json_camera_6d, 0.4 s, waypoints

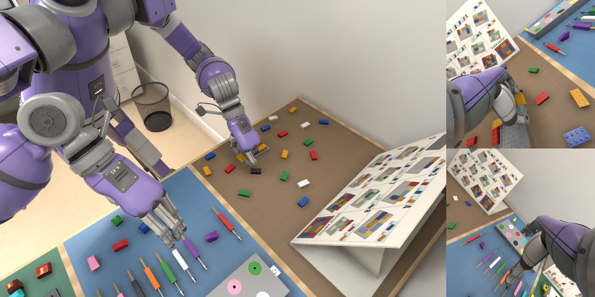R -124 116 479, 4 66 75, 85 37 -37, 96, tips 15 -12 123, 21 106 124, 4 106 125, -13 107 122. L 59 33 809, 3 67 75, -61 -58 54, 16, tips 17 -25 107, 17 -67 108, 7 -44 64, -10 -42 57. Base. Camera 655, -4 -66 -75
{"right": {"position": [-0.124, 0.116, 0.479], "rotation": [0.520, -0.651, 0.553, 0.853, 0.369, -0.369], "gripper": 0.096, "thumb": [0.015, -0.012, 0.123], "index": [0.021, 0.106, 0.124], "middle": [0.004, 0.106, 0.125], "ring": [-0.013, 0.107, 0.122]}, "left": {"position": [0.059, 0.033, 0.809], "rotation": [-0.795, 0.470, -0.384, -0.606, -0.580, 0.544], "gripper": 0.016, "thumb": [0.017, -0.025, 0.107], "index": [0.017, -0.067, 0.108], "middle": [0.007, -0.044, 0.064], "ring": [-0.010, -0.042, 0.057]}, "base": [0.000, 0.000, 0.000]}

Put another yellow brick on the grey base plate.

{"right": {"position": [-0.124, 0.116, 0.479], "rotation": [0.520, -0.650, 0.554, 0.853, 0.368, -0.369], "gripper": 0.096, "thumb": [0.015, -0.012, 0.123], "index": [0.021, 0.106, 0.124], "middle": [0.004, 0.106, 0.125], "ring": [-0.013, 0.107, 0.122]}, "left": {"position": [0.072, 0.013, 0.840], "rotation": [-0.815, 0.450, -0.365, -0.578, -0.596, 0.557], "gripper": 0.001, "thumb": [0.017, -0.032, 0.104], "index": [0.019, -0.059, 0.105], "middle": [0.007, -0.045, 0.063], "ring": [-0.010, -0.042, 0.056]}, "base": [0.000, 0.000, 0.000]}
